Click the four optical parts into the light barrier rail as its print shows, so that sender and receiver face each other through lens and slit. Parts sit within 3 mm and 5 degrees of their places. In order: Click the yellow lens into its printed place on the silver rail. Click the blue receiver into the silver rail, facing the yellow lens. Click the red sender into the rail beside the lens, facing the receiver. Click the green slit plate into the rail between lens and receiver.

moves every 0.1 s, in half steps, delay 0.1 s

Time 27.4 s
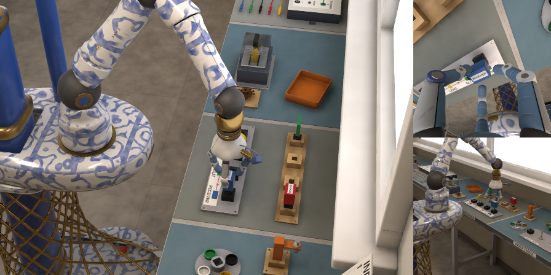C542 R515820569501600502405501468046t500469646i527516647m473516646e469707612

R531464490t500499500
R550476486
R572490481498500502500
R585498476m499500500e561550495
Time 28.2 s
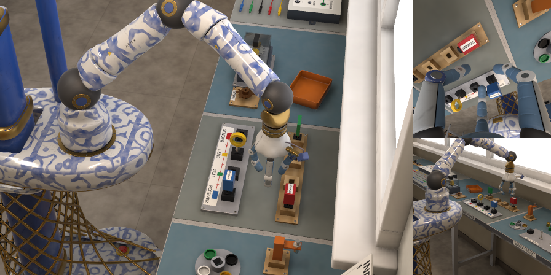C542 R543813561499600501405500468048t500468646i528516647m472516646e483720609

R555516483498500498500
R535520489
R517516496
R507510497
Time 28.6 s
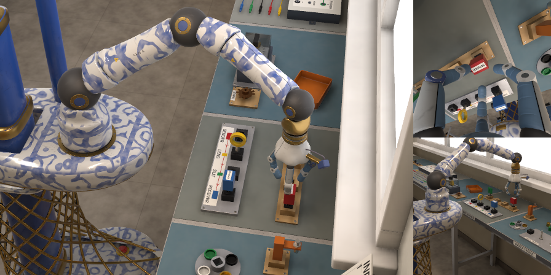C542 R554816558500600500405500468048t500468646i528516647m472516646e491729604

R502504500
hold
hold
hold
R500506498
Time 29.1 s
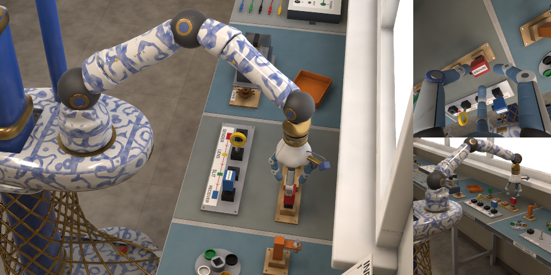C542 R554817558500600500405500468048t500468646i528516647m472516646e491730604

R500512498500498500500
R502524498
R502534500
R502538500
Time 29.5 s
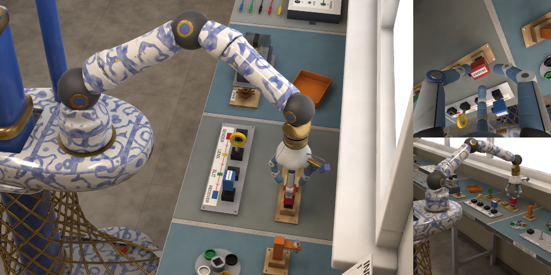C542 R555820558500600500406500467048t500468646i528516647m472516646e492732603

R500536500t500502500i498499500m502499500
R500526500t500504499i494497498m505497499
R500516500t500515495i481489492m518490493
Rt500502500i497499500m502499500
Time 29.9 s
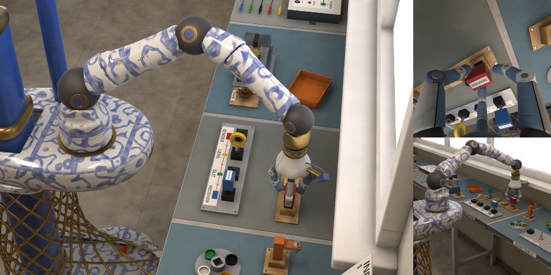C542 R555828558500600500406500467045t500470646i526515646m474515646e494735603

Rt500497502i504502502m497502502
Rt500501500i498499500m502499500
Rt500518493i479488489m522487489
Rt500531484i464479474m537479474
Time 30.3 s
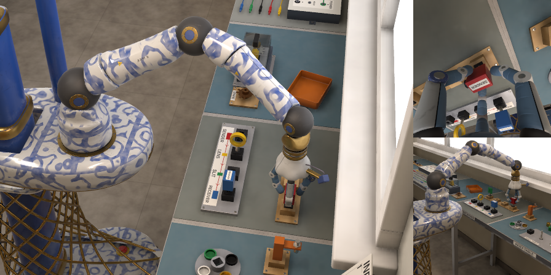C542 R555829558500600500406500467033t500474646i520512645m479512645e494735603

R498500500t500501500i500500501m501499500
Rt500513494i485492492m516490491
Rt500526485i471484479m530482478
Rt500532481i465480470m536478470
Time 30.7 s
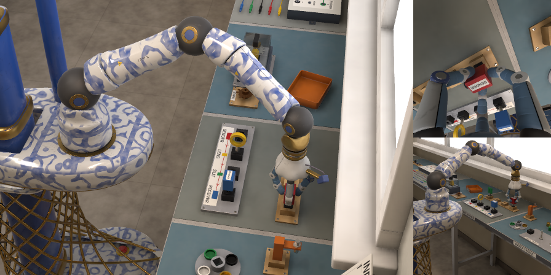C542 R555829558500600500406500467026t500477645i517509644m482511644e494735603

Rt500531481i466481471
Ri467481472
hold
Rm534477471
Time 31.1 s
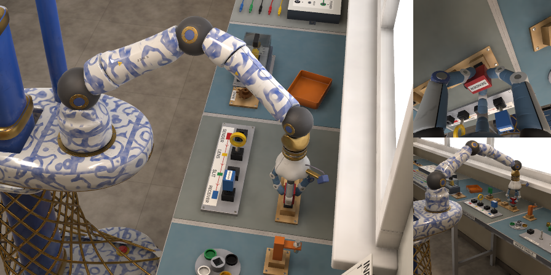C542 R555829558500600500406500467024t500478644i515509643m483511644e494735603

R500498500
R500490500
R500480500
R500464500
R500448500
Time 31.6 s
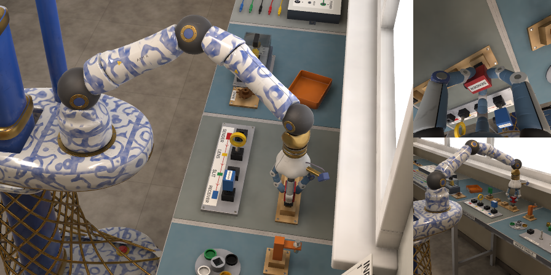C542 R555826558500600500406500467024t500478644i515509643m483511644e493734603

R498432502500494500500
R497424503500484500500
R497430505500474500500i467482473m534476470
R497442505500468500500
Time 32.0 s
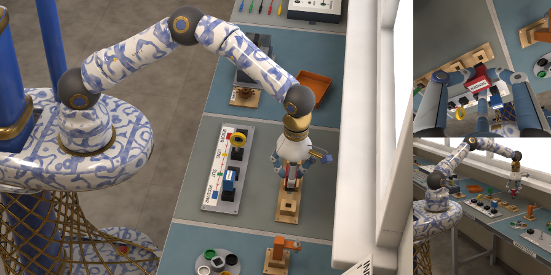C542 R554809559501600500410501456024t500478644i515509643m483511644e489726603

R496462509500464502500
R495478511500462502500
R497490516500464500500
R494496517502464500500
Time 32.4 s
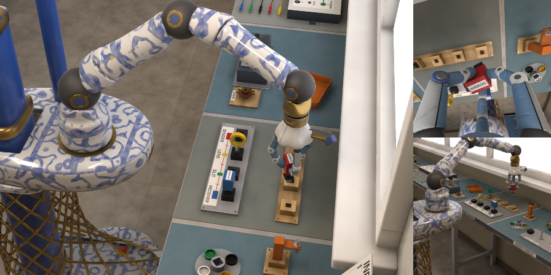C542 R554804561501600500423500436024t500478644i515509643m483511644e486723603

R491500521502462500500
R491500521500462500500
R491498525500464500500
R490498527500464500500e488488516
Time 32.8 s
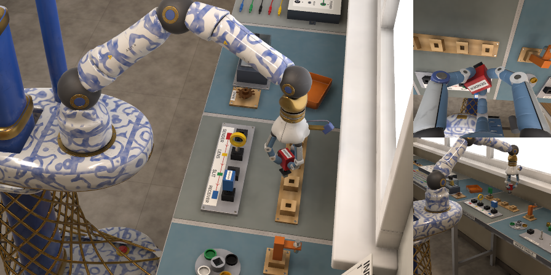C542 R552804565501600500445500417024t500478644i515509643m483511644e484720604

R488500528500464500500
R489500532500464500500
R486498534500462500500i468482474m534475470
R486498536500462502500
